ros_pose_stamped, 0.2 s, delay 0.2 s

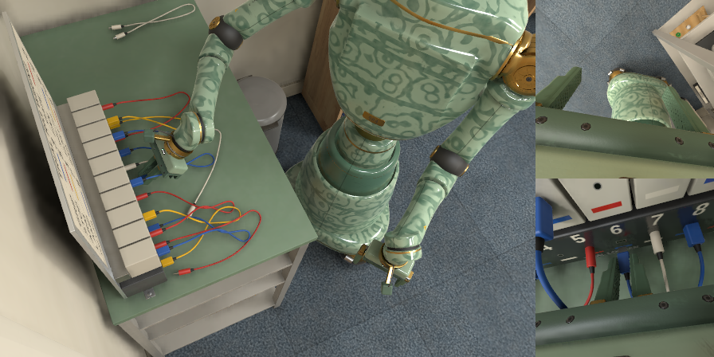R 558 -433 888, 58 -42 -70, -58 -81 0, 15. L 431 198 789, 0 0 -100, 0 -100 0, 110. Base. Camera 934 40 2041, -42 -16 -89, -50 87 8
right_pose: {position: {x: 0.5576, y: -0.4330, z: 0.8885}, orientation: {x: 0.878, y: -0.282, z: 0.367, w: 0.120}}
right_gripper: {position: 0.0149}
left_pose: {position: {x: 0.4313, y: 0.1976, z: 0.7892}, orientation: {x: -1.000, y: 0.000, z: 0.001, w: 0.000}}
left_gripper: {position: 0.1100}
base: {forward: 0.0000, left: 0.0000, turn_left: 0.000}

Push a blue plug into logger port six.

right_pose: {position: {x: 0.5684, y: -0.4410, z: 0.8883}, orientation: {x: 0.878, y: -0.282, z: 0.367, w: 0.120}}
right_gripper: {position: 0.0000}
